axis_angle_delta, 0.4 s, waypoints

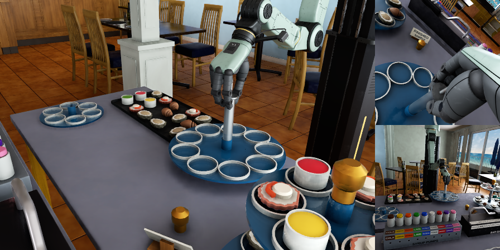R 543 269 200, 0 0 -100, 87 50 0, 18, tips 19 35 148, 31 72 150, 7 72 150, -14 52 67. Base. Camera 903 1034 517, -27 -86 -43, -96 29 1

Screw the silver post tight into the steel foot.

position: 0.2 0.0 1.4; gripper: 0.3; thumb: 0.4 3.8 -1.5; index: -0.3 -1.8 -0.7; middle: 0.0 -1.7 -0.9; ring: 0.0 0.0 0.0
base: 0.0 0.0 0.0
